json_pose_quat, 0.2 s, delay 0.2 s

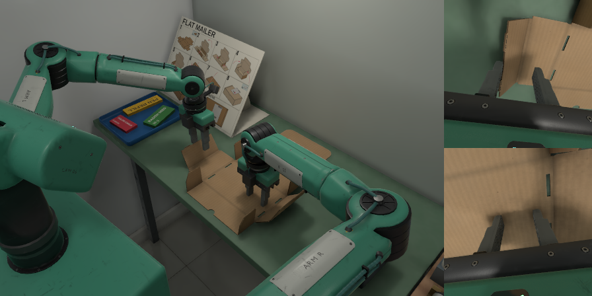R 594 14 15, 1 0 -100, -11 -99 0, 44. L 623 257 67, -2 -7 -100, -11 -99 7, 45. Base. Camera -17 -411 826, 57 51 -65, 65 -76 -3
{"right": {"position": [0.594, 0.014, 0.015], "rotation": [0.001, -0.999, 0.054, -0.005], "gripper": 0.044}, "left": {"position": [0.623, 0.257, 0.067], "rotation": [0.036, 0.998, -0.054, -0.006], "gripper": 0.045}, "base": [0.000, 0.000, 0.000]}

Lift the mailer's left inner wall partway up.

{"right": {"position": [0.594, 0.014, 0.002], "rotation": [0.004, -0.999, 0.054, -0.004]}, "left": {"position": [0.627, 0.289, 0.036], "rotation": [0.055, 0.997, -0.054, -0.007], "gripper": 0.044}, "base": [0.000, 0.000, -0.001]}
